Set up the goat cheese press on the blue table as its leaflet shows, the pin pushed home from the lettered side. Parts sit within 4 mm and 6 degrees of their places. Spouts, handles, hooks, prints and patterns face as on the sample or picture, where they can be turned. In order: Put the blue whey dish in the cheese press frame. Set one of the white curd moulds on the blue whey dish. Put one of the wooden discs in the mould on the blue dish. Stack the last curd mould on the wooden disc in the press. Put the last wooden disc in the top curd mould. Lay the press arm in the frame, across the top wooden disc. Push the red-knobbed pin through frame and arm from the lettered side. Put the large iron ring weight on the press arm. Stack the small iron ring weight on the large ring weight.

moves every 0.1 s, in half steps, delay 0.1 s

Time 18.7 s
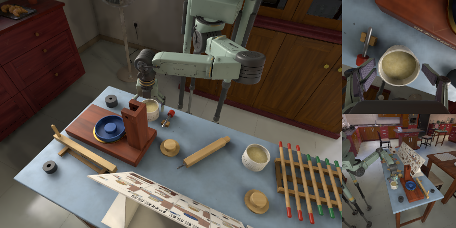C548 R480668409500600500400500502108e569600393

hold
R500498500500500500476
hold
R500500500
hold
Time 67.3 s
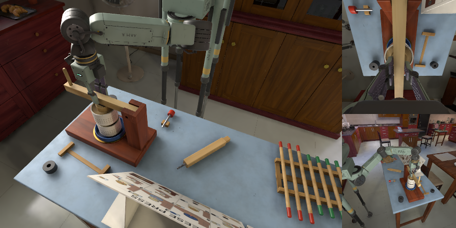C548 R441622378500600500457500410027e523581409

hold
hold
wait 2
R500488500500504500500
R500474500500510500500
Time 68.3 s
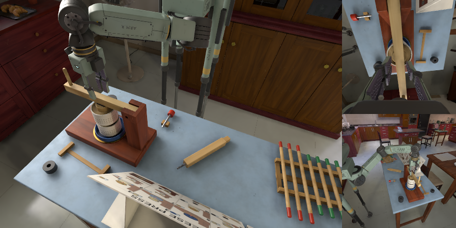C548 R441615379500600500446500416037e523579410

R570524565500548500500
R580538559500550500500
R583550548502548499500
R587558539502548499500
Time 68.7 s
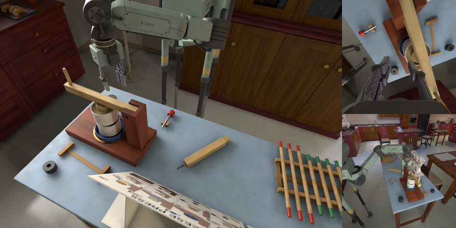C548 R455618391499600499421499439046e540582412

R585562533502548499500
R587564532501548498500e587552524
R589564532501548498500e590530542
R586560529502546499500e586524551
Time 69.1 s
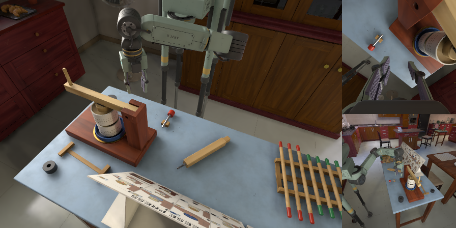C548 R473631399499600499405499470046e559593416

R586562530502546499500e585518562
R586562530502548499500e581534561
R584560529502548499500e576552559
R579562526500546500500e570546565
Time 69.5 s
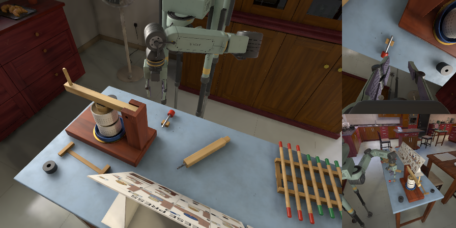C548 R491644405500600500400500504046e578598428

R563562521499542498500e553524559
R543560516499536498500e534520542
R519546507502526499500
R507530502502516499500
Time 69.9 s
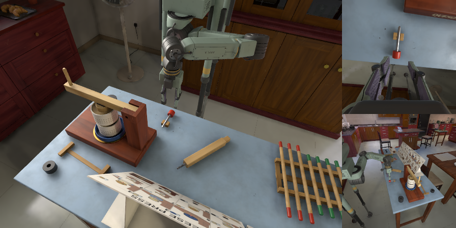C548 R505657410500600500406500534046e590606440

R502516499
R501506502500502500500
R500502500
hold
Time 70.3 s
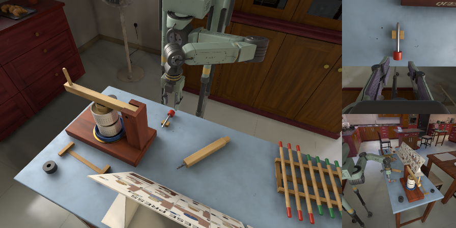C548 R506661410500600501409500541046e590609441

hold
hold
R502508499
R502518501
R504528501
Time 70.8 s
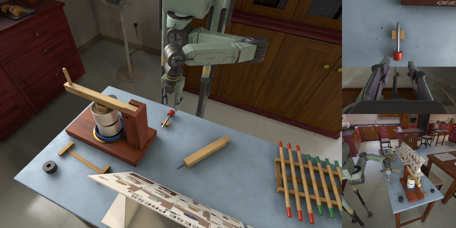C548 R506662410500600501409500541046e591610441

R504534501498502501500
R504538501
R502536501
R500528500
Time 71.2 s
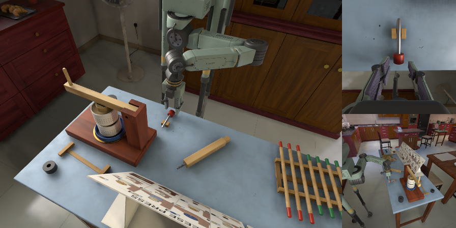C548 R507670410500600500409500542046e592614442

R500522500
hold
hold
hold
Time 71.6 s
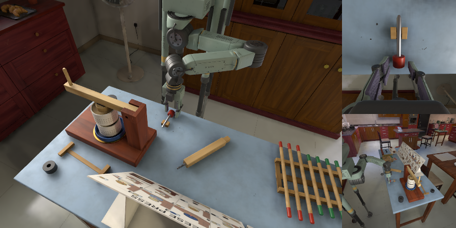C548 R507674410499600500409500542046e592616442

R500500500499500498470
hold
hold
hold
hold
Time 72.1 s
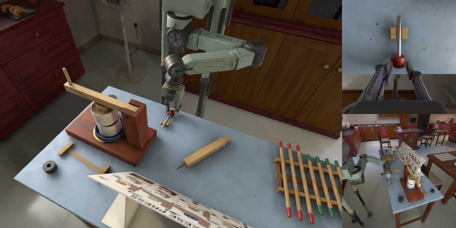C548 R507674410500600500409500542031e592615441

hold
hold
hold
hold
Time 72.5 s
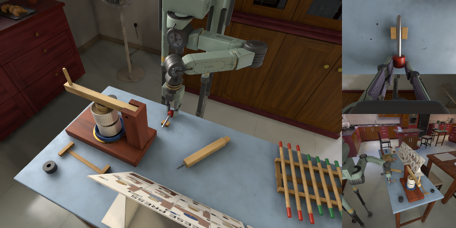C548 R507674410500600500409500542028e592615441

hold
R500490500
R500476500
R500460500
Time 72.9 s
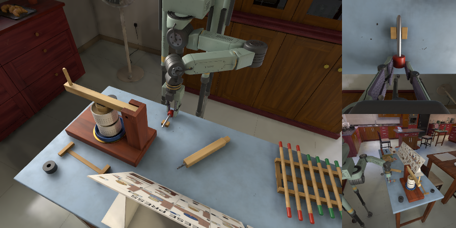C548 R507673410500600500409500542028e592615441

R498444501
R493428498
R488414493
R476408489
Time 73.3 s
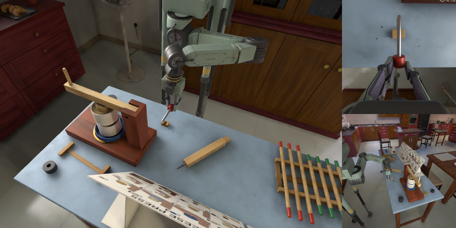C548 R506662410500600499409501542028e591609441

R466408485
R457410482
R454410478
R454412478
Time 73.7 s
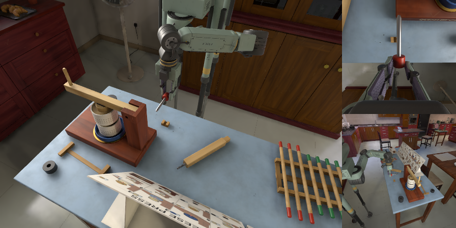C548 R500642407500600500409501542028e584598435

R454416478e450446473
R457434473e453454476
R465456467
R476478468
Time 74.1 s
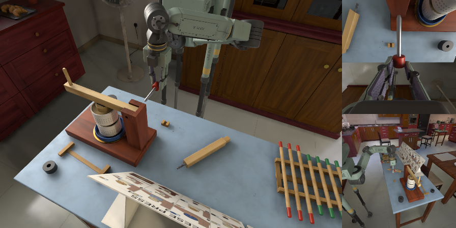C548 R490625403500600500409500542028e573588429

R486494475
R493500485
R498500494
hold
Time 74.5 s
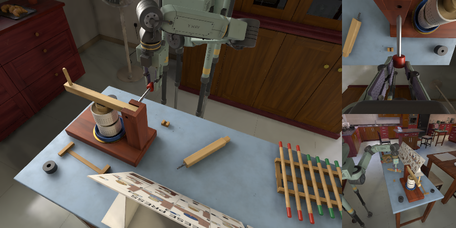C548 R486622397500600500409500542028e568586425

hold
R497500490501502502500
R495500483
R494500479502502499500
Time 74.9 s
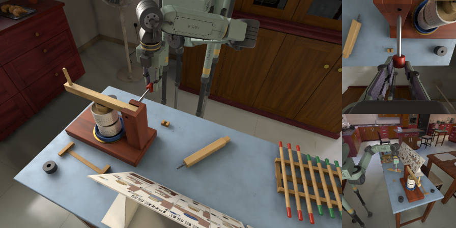C548 R486622396500600500410500543028e568586425

R492500480
R492500480
R490500480498500501500
R489502478
